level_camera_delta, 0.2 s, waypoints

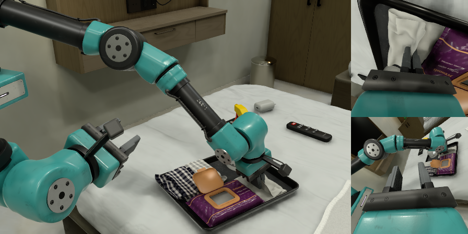R -107 334 607, 51 0 86, 75 50 -44, 40. L 226 643 884, 24 96 14, -80 28 -53, 2. Camera 1170, -1 44 90, 100 2 0

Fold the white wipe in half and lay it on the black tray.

L499498498501502501498
